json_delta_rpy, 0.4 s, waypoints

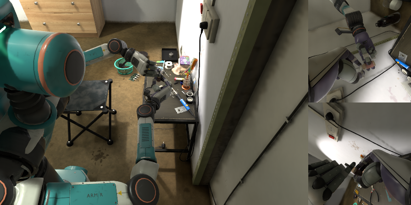R 491 419 626, -26 96 6, 96 26 -7, 14, tips 15 32 121, 23 60 122, 6 61 122, -8 29 69, -17 30 59. L 488 425 658, 90 18 -40, -21 98 -3, 0, tips 15 -37 122, 16 -69 123, 7 -32 71, -9 -29 65, -17 -31 57. Camera 486 -317 1223, -2 70 -72, 100 2 0

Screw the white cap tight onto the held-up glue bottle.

{"right": {"position": {"x": 0.0, "y": -0.2, "z": 0.1}, "grip": 0.00, "thumb": {"thumb_x": 2.1, "thumb_y": 16.3, "thumb_z": -6.5}, "index": {"index_x": -1.3, "index_y": -8.5, "index_z": -2.7}, "middle": {"middle_x": -0.7, "middle_y": -7.8, "middle_z": -3.4}, "ring": {"ring_x": 0.1, "ring_y": -0.4, "ring_z": -4.9}, "little": {"little_x": 1.0, "little_y": 1.0, "little_z": -2.0}}, "left": {"position": {"x": 0.1, "y": 0.1, "z": 0.1}, "grip": 0.03, "thumb": {"thumb_x": 0.0, "thumb_y": 3.0, "thumb_z": -0.1}, "index": {"index_x": 0.1, "index_y": -3.4, "index_z": 0.0}, "middle": {"middle_x": 0.0, "middle_y": 0.0, "middle_z": 0.1}, "ring": {"ring_x": 0.3, "ring_y": 0.0, "ring_z": -1.3}, "little": {"little_x": 0.6, "little_y": -0.4, "little_z": 0.6}}}
